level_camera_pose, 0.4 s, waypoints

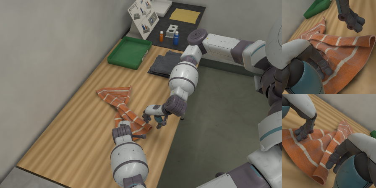R 66 1060 849, 2 100 7, -78 -3 62, 51, tips 22 22 153, 30 94 154, 6 94 154. L -83 1105 782, 0 100 8, 15 8 -99, 51, tips 21 -22 153, 30 -93 155, 6 -94 155. Base. Camera 1136, 0 70 71, 100 0 0
R516765462502600507422497562051t500500500i500500500m500500500 L479776445500600508515508401051t500500500i500500500m500500500 B500500500

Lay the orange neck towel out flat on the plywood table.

R515766462503600508422497563051 L479779445499600508515508401051t500500499m500500499
